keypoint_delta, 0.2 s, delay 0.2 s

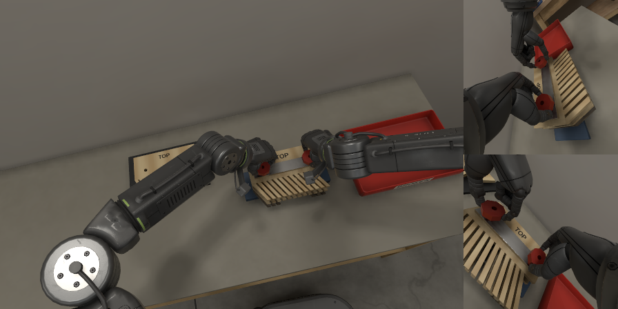R 117 690 313, 1 100 -1, -36 1 93, 17, tips 15 19 104, 12 61 105, 5 37 58, -8 34 52, -18 33 47. L -1 690 290, -2 100 -1, -84 -2 -53, 16, tips 14 -19 104, 13 -61 105, 5 -36 58, -8 -34 52, -17 -33 47. Base. Camera 814, -10 90 43, 99 11 0

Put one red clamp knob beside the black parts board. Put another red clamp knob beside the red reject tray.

R501494500508501528490500475t496505499i502492499m500500497r500500497l500501497 L498494498531501500475500504t499493498i501509498m500500496r500500497l500499497 B500500500
